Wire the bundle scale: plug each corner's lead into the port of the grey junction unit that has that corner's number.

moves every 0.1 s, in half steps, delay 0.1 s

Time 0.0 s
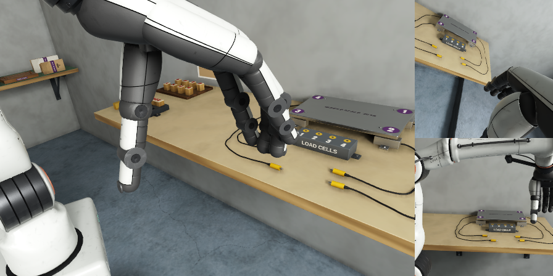C527 R496541320500600501590500544136t521485675i530648677m506649678r482650673l460647646e395498369

hold
Ri499500500m500497500
Ri497500500m500473498r500485502l500497502
Ri494500500m501438479r501441491l502469509
Ri493500499m502425446r502417458l509424494
Rm503447440r503432425l510415454
Rm502479459r502471436l506448436
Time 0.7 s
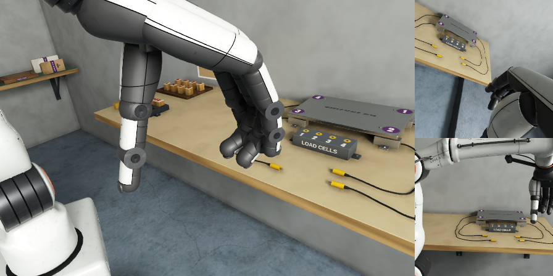C527 R496541320500600501590500544109t521484675i524647677m507583652r483586659l464606654e395498369

Rr501495468l501487452
R499500502m500499491l500501483
Ri500501500m500500493r501500497l501502492
R504502505t500506501i500496500
R514504512t500511501i500490500m500500499
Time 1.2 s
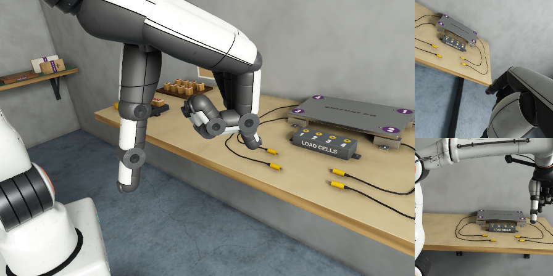C527 R496541320500600501590500544097t521485675i522643678m509562606r486557595l470555587e395498369

R524512530501502503500t500514501i500488500
R533520551505504507500t500513500i500489500
R536526566509510517500t500512500i500488500
R537530576515520530500t500512500i500489500
R535532580517528539500t500513500i500489500
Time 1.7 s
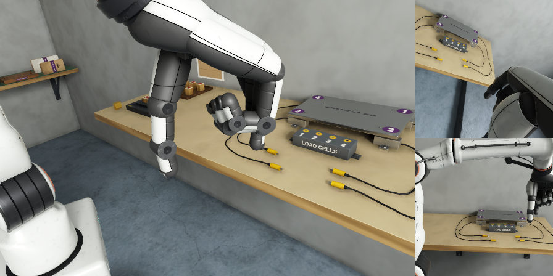C527 R503546332490599506592507539066t522505677i522623678m509562606r486557594l470556585e399498368

R533532579517534547500t500512500i500488494
R529530579512538548500t500509498i499488488
R529532579506542550500t500509493i501489481
R528532580499544546500t500510485i502490485
R525532581493546544500t500508485i502490491
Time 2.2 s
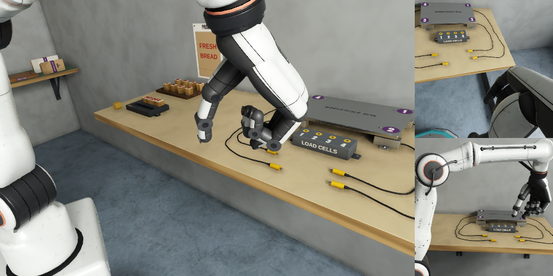C527 R509553352456586525590542512040t522522674i522604665m509562606r486557594l470556585e412500364

R523530585486550540500t500503491i501497497
R522530582481550537500t501506492i500496500
R521530584474552534500t502510494i500497500
R521532584470554529500t500503501i500496499m500500499r500500499l500500499
R521532584467552522500t501511498i502487495m500500496r499501496l500500497
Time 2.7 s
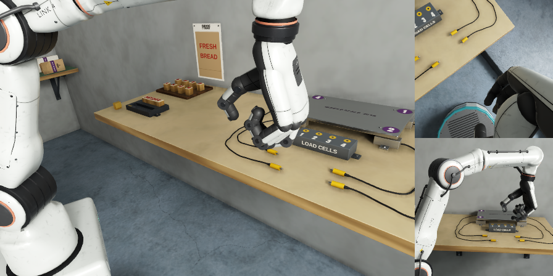C527 R515562377441571539559570461020t523536655i524595657m509562606r486557594l470556585e429506370

R520532585463552516500t500499499i500499500m500500501r499500500l500499500
R519532584460552509500m500500502r500500502l500500501
R517530583459552504500t500497499i499504502
R516532581457550499500t501502500i500502501
R516534581456550493500
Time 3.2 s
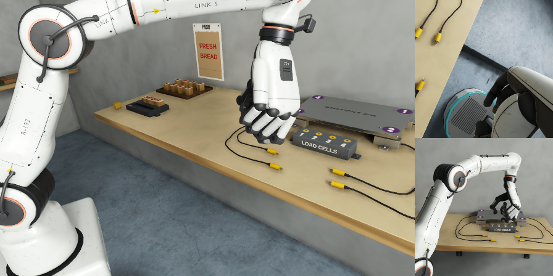C527 R521571398452578539524555420019t523537655i524593656m509562606r486557594l469555585e438511380

R516534581457548487500
R515534578458546481500
R516536576459544474500
R516540576460542470500
R516540573461540464500
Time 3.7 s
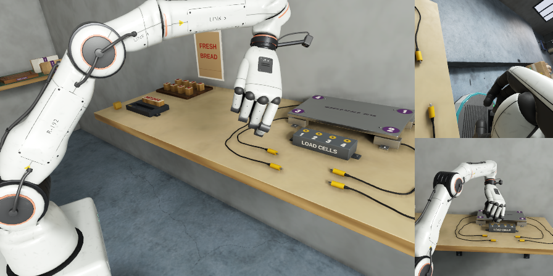C527 R528581418479596519488516402017t524539655i525593657m509562606r486557594l469556585e446521397

R514542572464538459500
R515544571468538454500
R515546566470536451500
R517552563475532451500
R521560565480526454500
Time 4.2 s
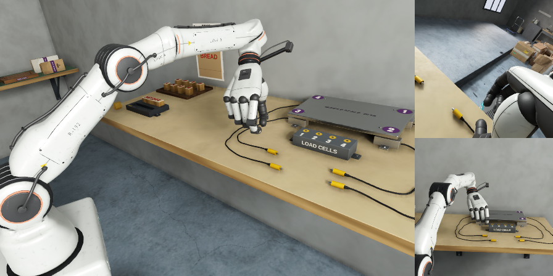C527 R535594438523595482451495413017t524539655i525593657m509562606r486557594l469556585e451539419

R522562554486518464500
R522566542492510477500
R518554524499502490500
R513538510
R509516500
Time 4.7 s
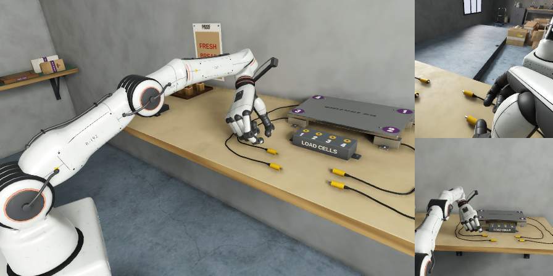C527 R540609448541585468440499420017t524539655i525593657m509562606r486557594l469556585e454557428

R504504498
hold
R499498497
hold
hold
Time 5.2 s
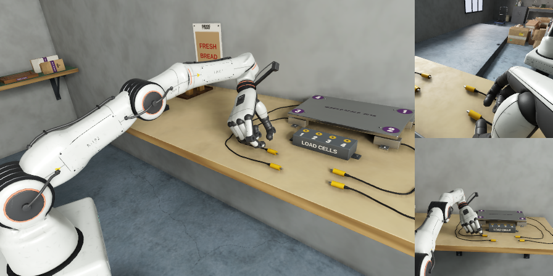C527 R542612449541586469440500420017t524539655i525593657m509562606r486557594l469556585e455558429

hold
R499496495
hold
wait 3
R501502494t500504498i500496498m500500498r500500499l501500499
R502506492t500502500i500498500m500500499r499500500l501500500
